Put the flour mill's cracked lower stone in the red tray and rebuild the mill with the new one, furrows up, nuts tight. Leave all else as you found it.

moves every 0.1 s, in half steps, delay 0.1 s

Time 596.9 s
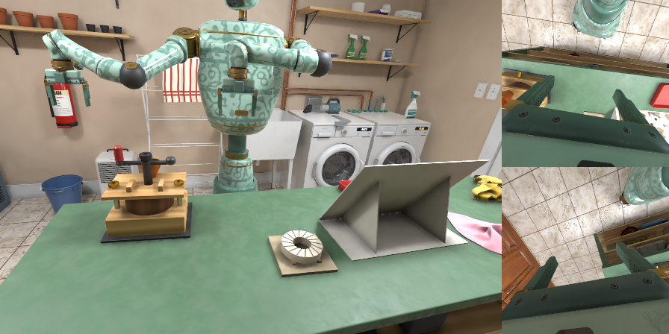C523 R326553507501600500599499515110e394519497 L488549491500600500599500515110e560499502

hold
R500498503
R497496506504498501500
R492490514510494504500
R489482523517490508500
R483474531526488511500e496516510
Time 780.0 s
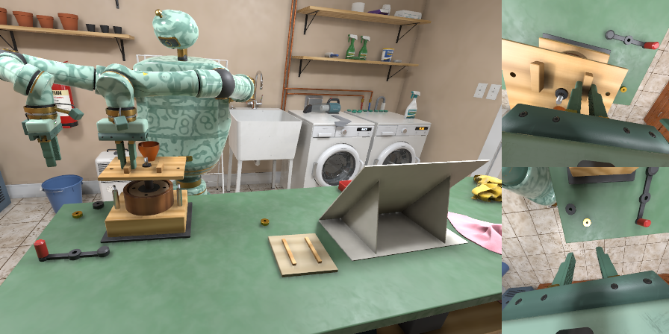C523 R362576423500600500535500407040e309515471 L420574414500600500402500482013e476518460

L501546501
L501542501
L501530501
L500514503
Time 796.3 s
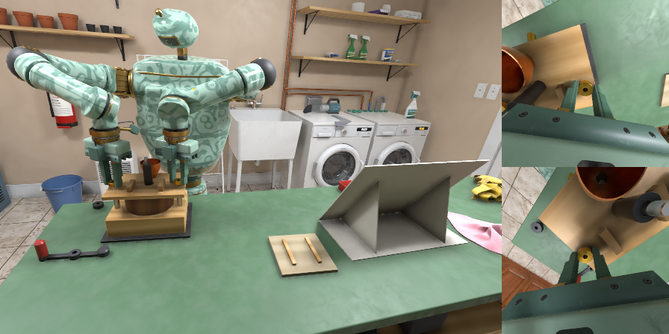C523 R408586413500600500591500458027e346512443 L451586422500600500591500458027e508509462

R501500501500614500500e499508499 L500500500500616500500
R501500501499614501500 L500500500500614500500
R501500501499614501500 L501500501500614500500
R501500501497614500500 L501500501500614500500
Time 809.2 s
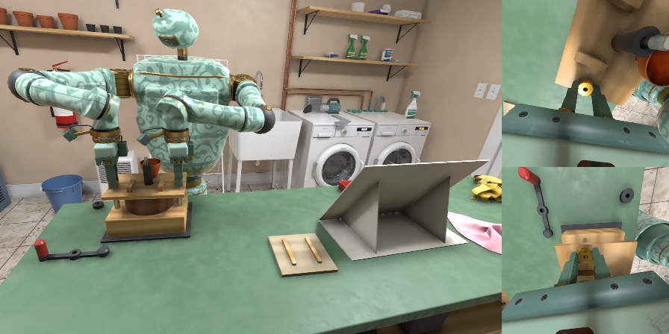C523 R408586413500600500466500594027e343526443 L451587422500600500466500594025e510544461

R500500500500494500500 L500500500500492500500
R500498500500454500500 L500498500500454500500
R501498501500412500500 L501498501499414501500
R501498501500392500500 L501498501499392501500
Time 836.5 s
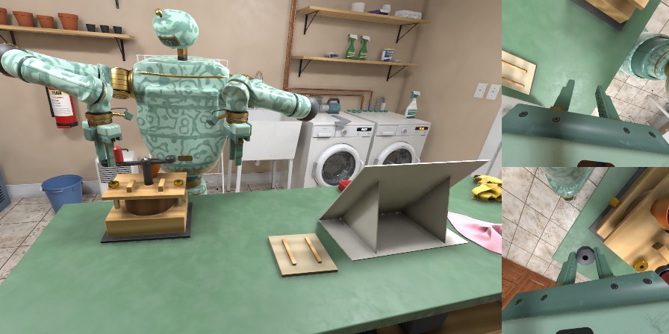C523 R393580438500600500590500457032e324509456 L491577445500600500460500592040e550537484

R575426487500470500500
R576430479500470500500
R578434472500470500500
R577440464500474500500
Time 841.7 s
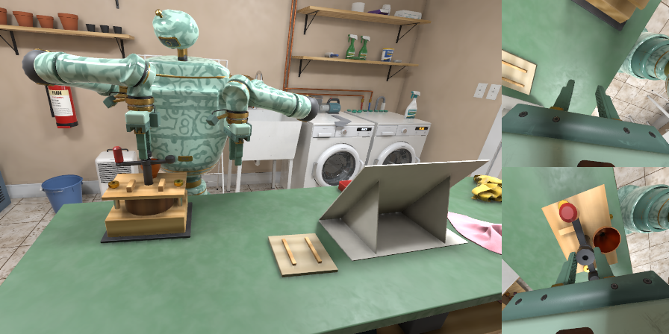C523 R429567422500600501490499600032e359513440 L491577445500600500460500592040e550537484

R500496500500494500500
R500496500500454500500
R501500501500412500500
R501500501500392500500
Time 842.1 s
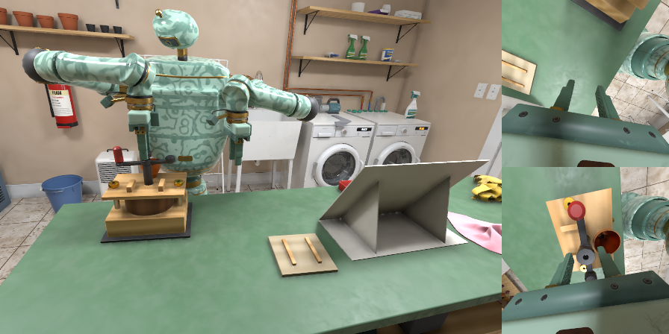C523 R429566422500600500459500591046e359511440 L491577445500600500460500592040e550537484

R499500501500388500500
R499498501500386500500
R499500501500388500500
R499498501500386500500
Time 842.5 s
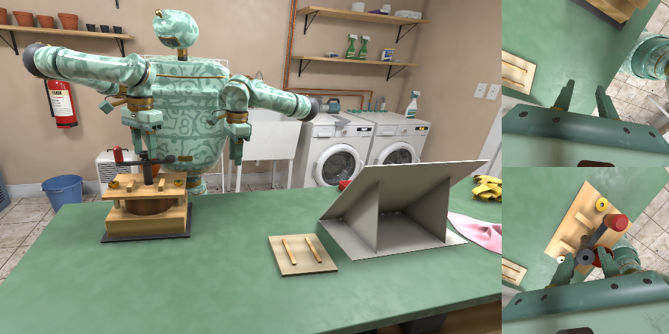C523 R429566422500600500405500532046e359508441 L491577445500600500460500592040e550537484

R499500501501386501500
R500498500500388500500
R501498501500388500500
R499498501500388500500
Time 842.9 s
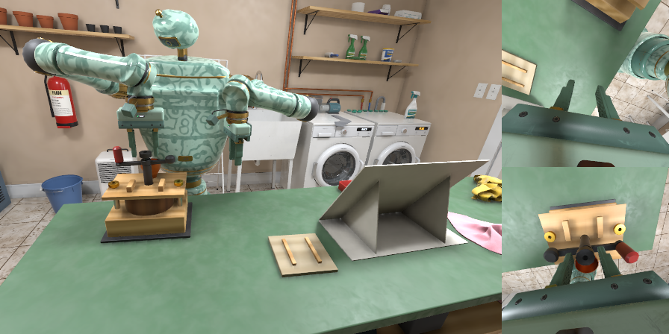C523 R429566422500600500412500452046e360506441 L491577445500600500460500592040e550537484

R499500501503386500500
R499500501503386500500
R501498501500386500500
R501498501500386500500
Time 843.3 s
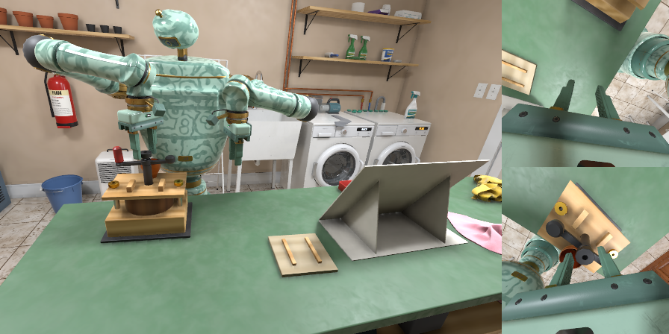C523 R429566422500600501467501406046e360504442 L491577445500600500460500592040e550537484

R499498501500388500500
R499498501501388499500
R499500501501386499500
R500500500501386501500
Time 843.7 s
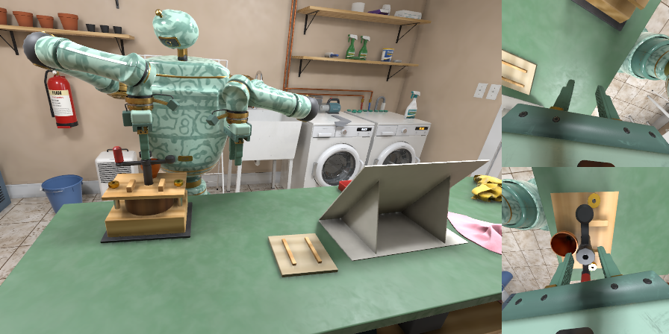C523 R429566422500600500547500412046e360502442 L491577445500600500460500592040e550537484

R499500501501386501500
R500498503500388500500
R499498501500394500460
R500500500500434500460
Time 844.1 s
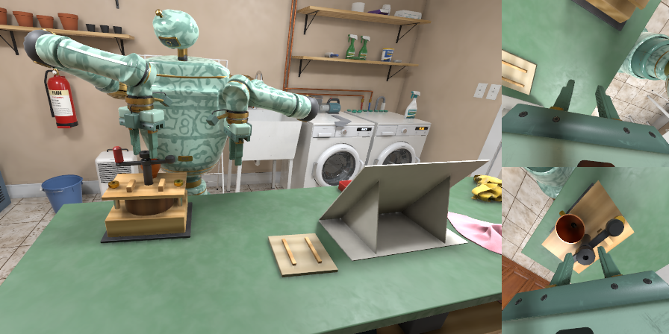C523 R429566422500600500597500475046e360501443 L491577445500600500460500592040e550537484

R500502500500482500463
R499502501500542500500
R499502501500588500500
R499502501500610500500
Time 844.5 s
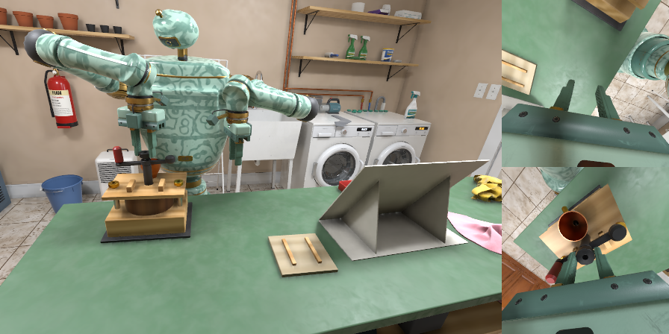C523 R429566422500600500593500464033e360501443 L491577445500600500460500592040e550537484

R499502501500616500500
R499502501500616500500
R499502501500616500500
R499502501500616500500
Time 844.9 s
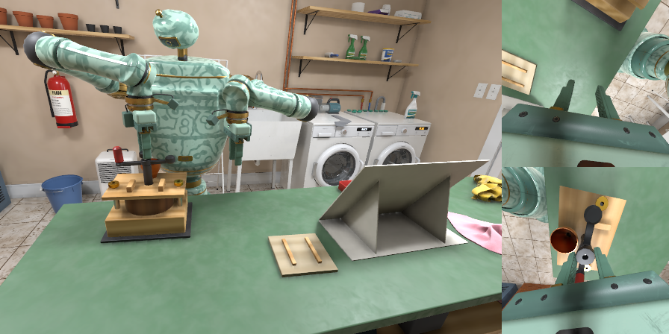C523 R429566422500600501537500407033e360503442 L491577445500600500460500592040e550537484

R499502501499616501500
R501502501499616501500
R501502501497616500500
R500502500497616500500
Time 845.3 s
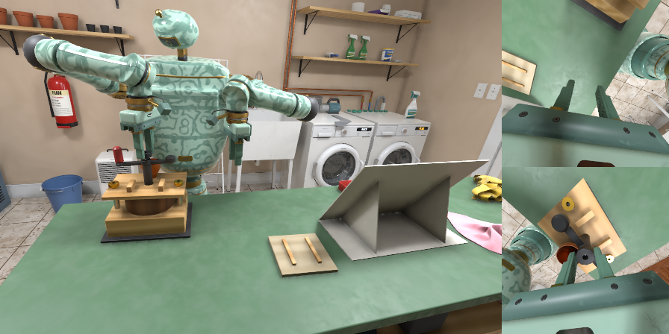C523 R429566422500600501456501410033e360505442 L490577445500600500460500592040e550537484

R500502500499616501500
R500502500499616501500
R500502500499616501500
R500502500499616501500
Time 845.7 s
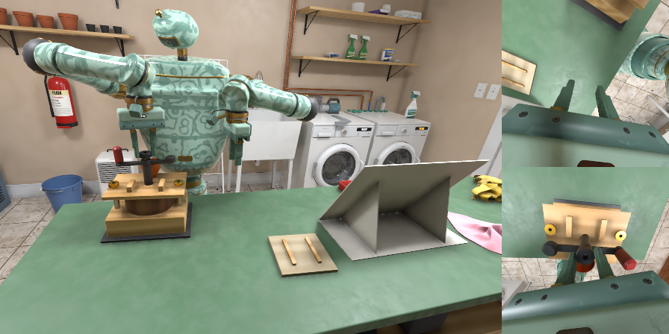C523 R429566422501600501408501462033e359506441 L491577445500600500460500592040e550537484

R501502501499616501500
R501502501499616501500
R501502501499616501500
R501502501499616501500
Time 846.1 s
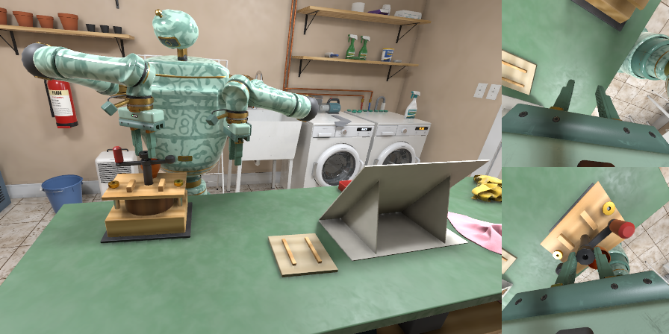C523 R429566422501600500415501552033e359510440 L491577445500600500460500592040e550537484

R501502501500616503500
R501502501499616501500
R501502501500606500500
R501502501500570500500
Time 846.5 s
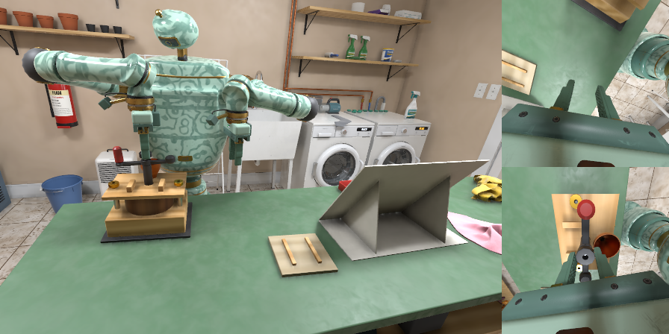C523 R429566422500600500470500595033e359512440 L491577445500600500460500592040e550537484

hold
hold
hold
R501500501500502500513
R501500501500494500500
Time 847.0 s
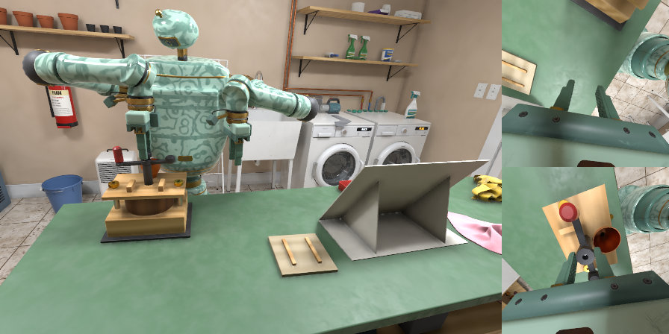C523 R429567422500600500490500600033e359513439 L491577445500600500460500592040e550537484

R501500501500456500500
R499498501500412500500
R499498501501392501500
R500498500500386500500
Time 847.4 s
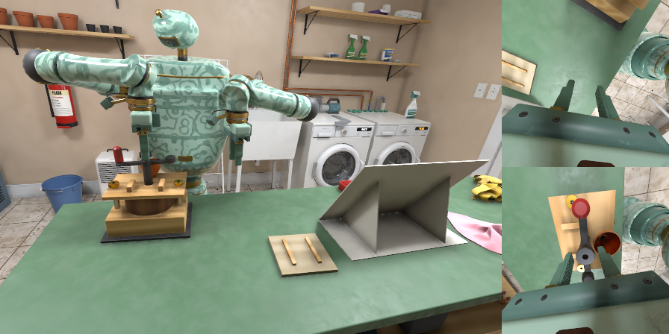C523 R429567422500600500460500592046e359512440 L491577445500600500460500592040e550537484

R500498500501386499500
R499500501501388499500
R499498501500388500500
R499498501500386500500
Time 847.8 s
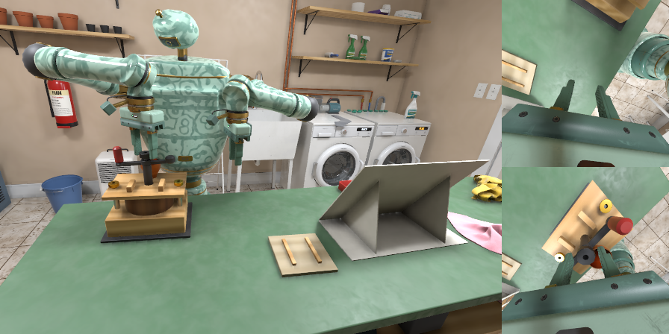C523 R429567422500600500403500522046e359508441 L491577445500600500460500592040e550537484

R499500501500386500500
R500500500500386500500
R500498500501386501500
R500498500501388501500
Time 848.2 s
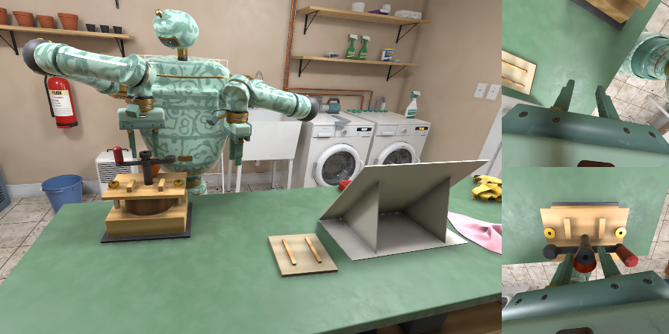C523 R429567422500600500418500442046e360506441 L491577445500600500460500592040e550537484

R499498501500388500500
R499498501501386499500
R499500501501386499500
R500500500500386500500
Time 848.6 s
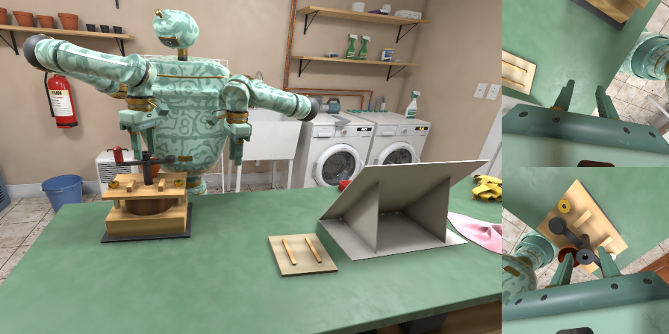C523 R429566422500600500487500401046e360504442 L491577445500600500460500592040e550537484

R500498500500388500500
R500498503500388500500
R499500501501388501500
R499500501501386501500
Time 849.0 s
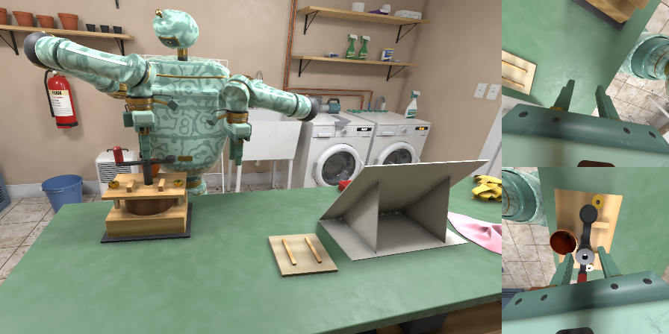C523 R429567422500600500564500423046e360502443 L491577445500600500460500592040e550537484

R500498500503386500500
R500498500501394499460
R500500500500434500460
R499502501500482500463
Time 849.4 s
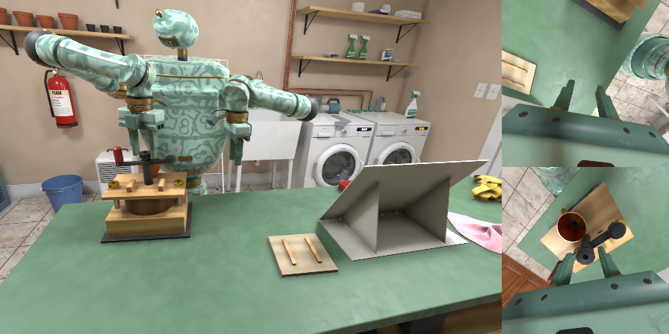C523 R429566422500600500600500490033e361501443 L491577445500600500460500592040e550537484

R499502501500542500500
R499502501499588501500
R499502501499610501500
R500502503500616500500
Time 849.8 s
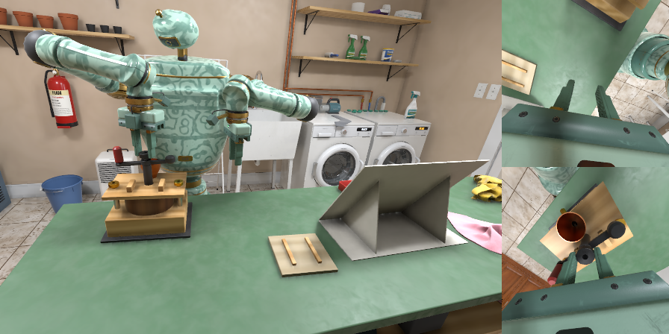C523 R429567422500600500593500464032e360501443 L491577445500600500460500592040e550537484

R500502503500616500500
R500502503500616500500
R501502501499616501500
R501502501499616501500
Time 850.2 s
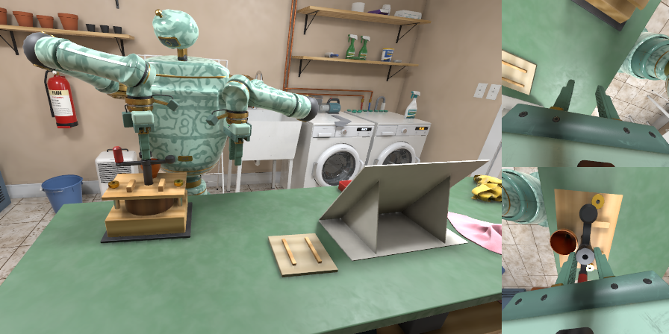C523 R429567422500600500527500404032e360503442 L491577445500600500460500592040e550537484

R501502501499616499500
R501502501499616499500
R501502501497616500500
R501502501497614500500
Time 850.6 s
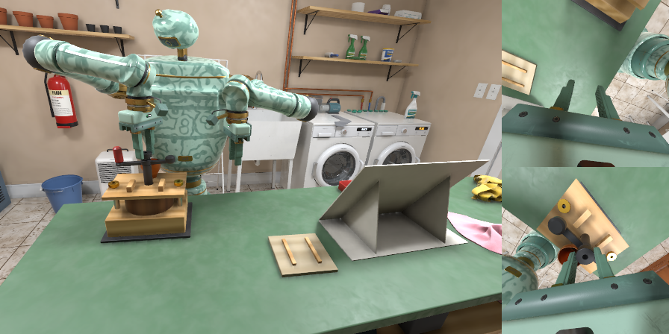C523 R429567422500600501456501410032e360505442 L491577445500600500460500592040e550537484

R500502500499616501500
R500502500499616501500
R501502499497616500500
R501502499497616500500
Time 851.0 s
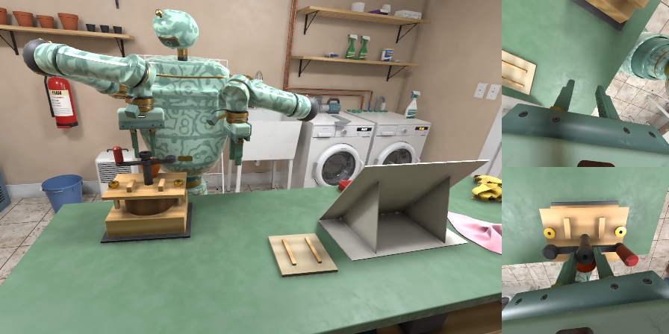C523 R429567422500600501404501472032e359507441 L491577445500600500460500592040e550537484

R500502500499616501500
R500502500499616501500e501504499
R500502500499616501500
R500502500499616501500
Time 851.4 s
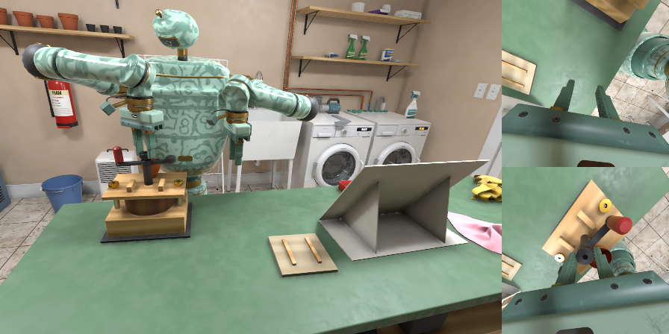C523 R429567422501600500420500561032e359510440 L491577445500600500460500592040e550537484

R500502500500614500500
R500502500500608500500
R500502500500570500500
hold
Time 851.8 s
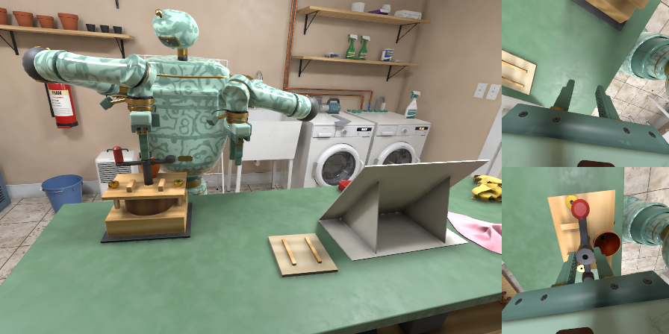C523 R429567422500600500478500598032e359512440 L491577445500600500460500592040e550537484

R499502501500506500500
hold
hold
R499500501500502500514
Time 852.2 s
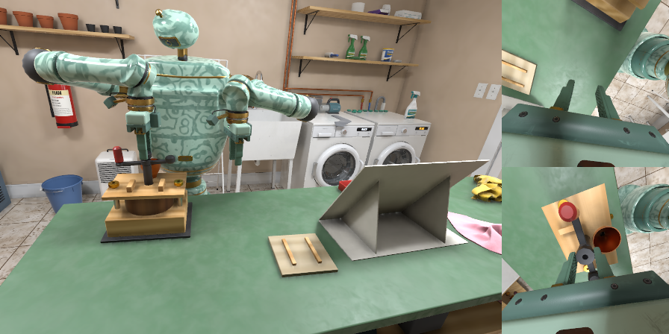C523 R429567422500600500490500600032e359512440 L491577445500600500460500592040e550537484

R500500503500494500500
R501498501500454500500
R500498500500412500500
R499498501501392501500
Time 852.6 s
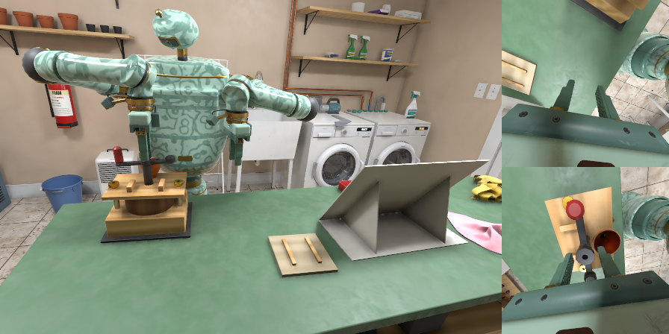C523 R429567422500600500459500591046e359511440 L491577445500600500460500592040e550537484

R499498501500388500500
R500498500500386500500
R500498500500386500500
R499500501500388500500
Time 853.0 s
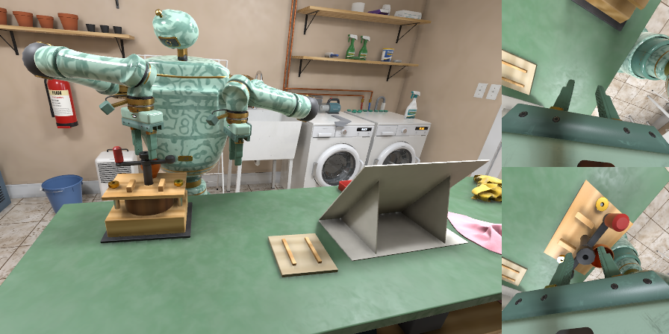C523 R429567422500600500405500532046e359508441 L491577445500600500460500592040e550537484

R499500501500386500500
R499498501500386500500
R500498500501386501500
R500500500501388501500
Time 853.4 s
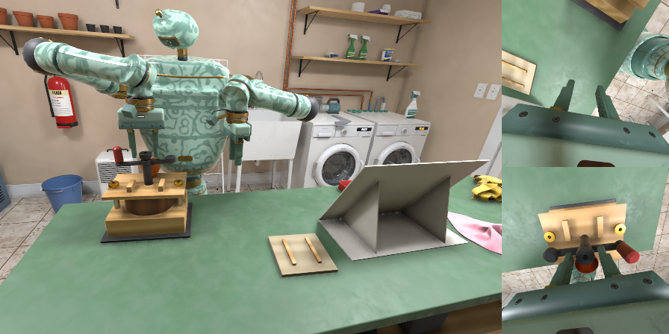C523 R429567422500600500413500452046e360505441 L491577445500600500460500592040e550537484

R500500500501388499500
R499498501501386499500
R499498501500386500500
R499498501500386500500
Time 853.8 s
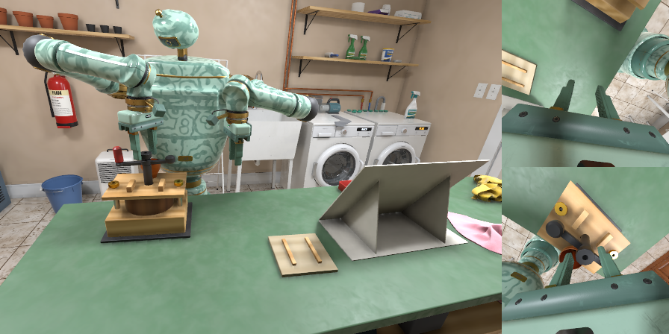C523 R429567422500600500467500406046e360504442 L491577445500600500460500592040e550537484

R501498501500386500500
R500500500501388501500
R499500501501388501500
R499500501501386499500
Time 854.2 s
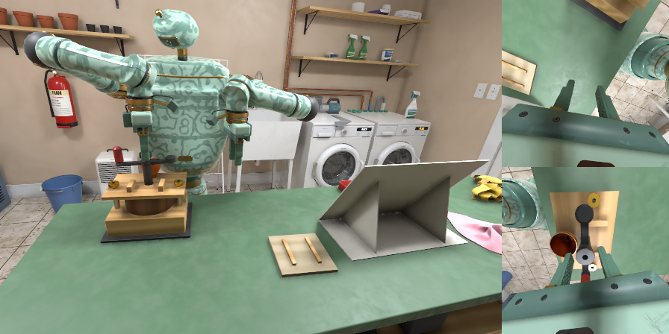C523 R429567422500600500556500417046e361502443 L491577445500600500460500592040e550537484

R499498501501386499500
R500498500500388500500
R500498500501394501460
R500500500501432501460
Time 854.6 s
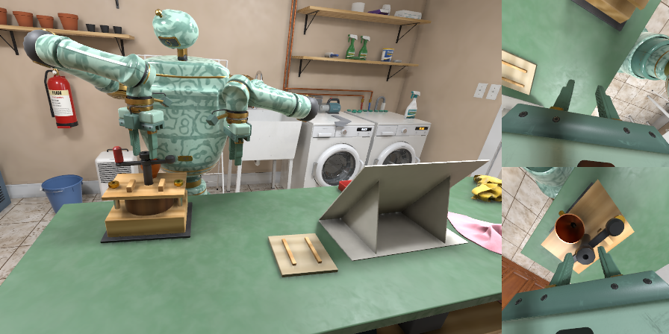C523 R429567422500600500597500475046e360501443 L491577445500600500460500592040e550537484

R499502501500482500460
R499502501500542500500
R499502501500588500500
R500502503500612500500
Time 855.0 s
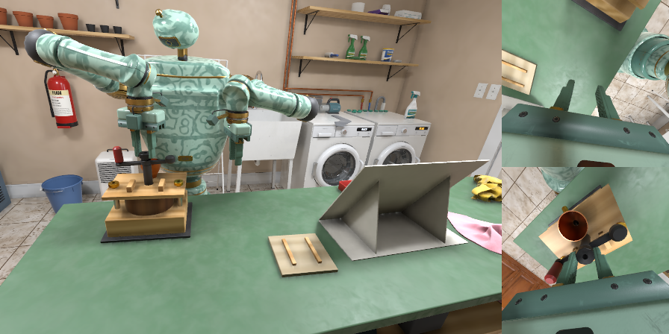C523 R429567422500600500597500474031e361501443 L491577445500600500460500592040e550537484

R500502503500616500500
R500502503497616500500
R500502503499616501500
R501502501499616501500
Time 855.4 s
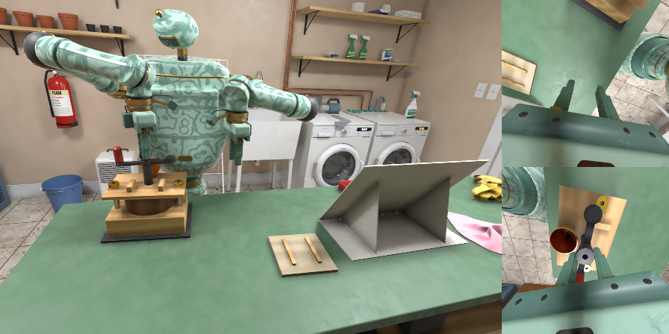C523 R429567422500600501546500411031e360502442 L491577445500600500460500592040e550537484

R501502501497616500500
R501502501497616500500
R501502501499616501500
R501502501499616501500
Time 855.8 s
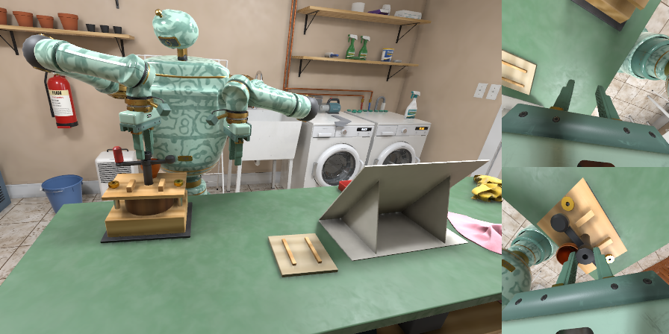C523 R429567422501600501456501410031e359505442 L490577445500600500460500592040e550537484

R501502501499616501500
R501502499497614503500
R501502499497616503500
R501502499499618501500
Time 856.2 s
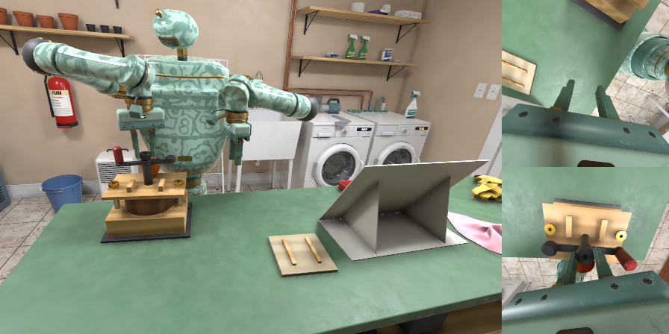C523 R429567422501600501408501462031e359506441 L491577445500600500460500592040e550537484

R501502499499616501500
R501502499500616503500
R500502500500614503500
R500502500500616503500
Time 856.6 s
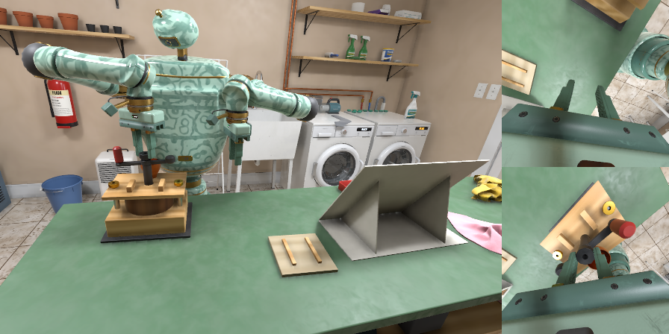C523 R429567422501600500410501543031e359509441 L491577445500600500460500592040e550537484

R500502500500616503500
R500502500500616503500
R500502500500608503500
R500502500501570501500
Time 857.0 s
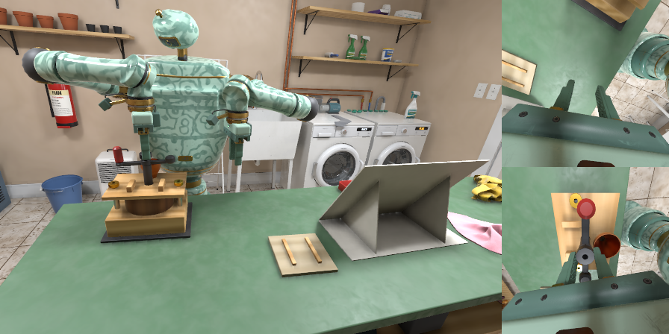C523 R429567422501600500470500595031e359512440 L491577445500600500460500592040e550537484

R499502501501528501500
hold
hold
R499500501500502500515
R499500501500494500500
